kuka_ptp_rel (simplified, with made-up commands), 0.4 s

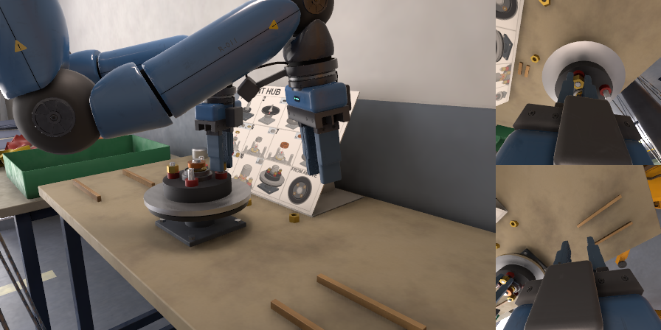R joints 25 8 110 0 -110 0, 462 -393 186, 14 -6 -99, -42 -91 0, 34. L joints -40 28 73 0 -101 -32, 482 -119 139, 0 0 -100, -95 -32 0, 20. Torso joints 837. Base. Camera 37 -733 341, 62 74 -26, 76 -65 -2

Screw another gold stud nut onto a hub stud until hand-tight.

R: PTP_REL {A1 -0.03, A2 0.06, A3 -0.11, A4 -0.01, A5 0.03, A6 0.02}
L: PTP_REL {A1 0.10, A2 -0.16, A3 0.19, A4 0.06, A5 0.28, A6 -45.26}
L: GRIP(0.1)
